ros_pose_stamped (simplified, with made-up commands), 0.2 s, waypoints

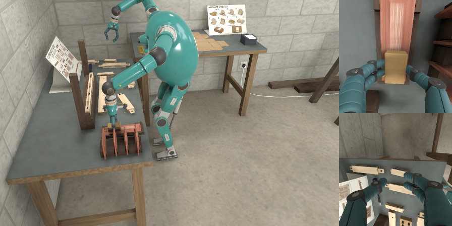R 396 -400 946, 28 1 -96, -96 -3 -28, 35, tips 0 -27 146, 12 25 147, -12 25 147. L 408 626 811, 0 0 -100, 0 100 0, 39, tips 0 28 145, 12 -28 146, -12 -28 146. Base. Camera 342 1822 1703, -17 -80 -57, -98 19 1
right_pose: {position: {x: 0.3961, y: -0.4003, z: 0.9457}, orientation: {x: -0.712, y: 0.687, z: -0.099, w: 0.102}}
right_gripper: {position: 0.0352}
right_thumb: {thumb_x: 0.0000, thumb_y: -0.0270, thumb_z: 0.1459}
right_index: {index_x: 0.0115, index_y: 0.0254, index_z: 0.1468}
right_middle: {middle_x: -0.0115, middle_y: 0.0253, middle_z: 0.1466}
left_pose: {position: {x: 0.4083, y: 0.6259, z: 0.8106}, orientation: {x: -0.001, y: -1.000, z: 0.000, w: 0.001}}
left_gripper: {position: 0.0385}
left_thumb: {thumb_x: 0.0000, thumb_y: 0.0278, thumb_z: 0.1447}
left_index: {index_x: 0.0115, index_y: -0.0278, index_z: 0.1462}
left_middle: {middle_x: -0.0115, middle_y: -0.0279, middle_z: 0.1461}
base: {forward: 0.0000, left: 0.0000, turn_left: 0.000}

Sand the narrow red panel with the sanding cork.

right_pose: {position: {x: 0.3970, y: -0.3995, z: 0.9460}, orientation: {x: -0.713, y: 0.687, z: -0.099, w: 0.101}}
right_gripper: {position: 0.0351}
right_thumb: {thumb_x: 0.0000, thumb_y: -0.0271, thumb_z: 0.1459}
right_index: {index_x: 0.0115, index_y: 0.0255, index_z: 0.1467}
right_middle: {middle_x: -0.0115, middle_y: 0.0246, middle_z: 0.1465}
left_pose: {position: {x: 0.4341, y: 0.6248, z: 0.8046}, orientation: {x: -0.001, y: -1.000, z: -0.004, w: -0.001}}
left_gripper: {position: 0.0240}
left_thumb: {thumb_x: 0.0000, thumb_y: -0.0008, thumb_z: 0.1340}
left_index: {index_x: 0.0115, index_y: -0.0049, index_z: 0.1394}
left_middle: {middle_x: -0.0115, middle_y: -0.0049, middle_z: 0.1392}
